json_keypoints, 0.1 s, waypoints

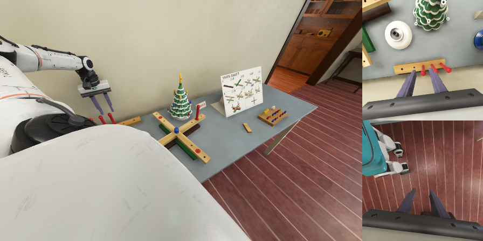R 300 -300 364, 0 0 -100, 92 -40 0, 47. L 128 762 170, 0 0 -100, -99 15 0, 44. Base. Head 52 43. Camera 122 65 606, 45 57 -68, 78 -62 0
{"right": {"points": [299.6, -299.7, 484.1, 268.9, -286.6, 364.0, 330.2, -313.3, 364.1]}, "left": {"points": [128.1, 762.4, 290.0, 96.4, 766.9, 170.1, 159.3, 757.5, 170.0]}, "base": [0.0, 0.0, 0.000], "head": [0.899, 0.752]}

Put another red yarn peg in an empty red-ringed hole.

{"right": {"points": [300.2, -300.4, 483.2, 269.6, -286.8, 363.2, 330.7, -314.2, 363.2]}, "left": {"points": [127.2, 769.5, 285.0, 95.6, 773.7, 165.0, 158.6, 764.7, 165.0]}, "base": [0.3, -0.1, 0.000]}
